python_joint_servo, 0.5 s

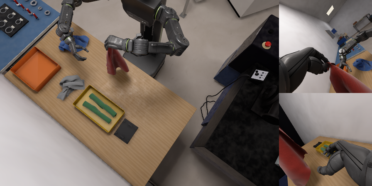R joints 94 47 -88 80 -40 47 -166, 595 -102 1069, -32 79 -53, 93 37 0, 41, tips 13 13 104, 18 65 105, 3 66 105, -10 66 102, -23 68 92. L joints 114 42 -76 74 142 -62 -35, 540 91 1286, 15 -55 -82, -21 79 -57, 0, tips 13 -45 101, 19 -50 107, 4 -34 100, -11 -39 102, -23 -40 92. Torso joints 649. Base. Camera 877 506 2095, -24 -16 -96, -55 84 0
right.servo_j([1.639, 0.821, -1.532, 1.390, -0.697, 0.828, -2.891])
right.gripper.move(0.041)
right.move_thumb(0.013, 0.013, 0.104)
right.move_index(0.018, 0.065, 0.105)
right.move_middle(0.003, 0.066, 0.105)
right.move_ring(-0.010, 0.066, 0.102)
right.move_little(-0.023, 0.068, 0.092)
left.servo_j([1.987, 0.733, -1.332, 1.299, 2.470, -1.083, -0.614])
left.gripper.move(0.000)
left.move_thumb(0.013, -0.045, 0.101)
left.move_index(0.019, -0.050, 0.107)
left.move_middle(0.004, -0.034, 0.100)
left.move_ring(-0.011, -0.039, 0.102)
left.move_little(-0.023, -0.040, 0.092)
torso.move(0.649)
base.move(0.000, 0.000, 0.000)

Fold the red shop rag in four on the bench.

right.gripper.move(0.040)
right.move_thumb(0.012, 0.012, 0.104)
right.move_middle(0.004, 0.066, 0.105)
right.move_ring(-0.010, 0.067, 0.102)
left.move_thumb(0.018, -0.070, 0.083)
left.move_index(0.016, -0.023, 0.094)
left.move_middle(0.004, -0.035, 0.100)
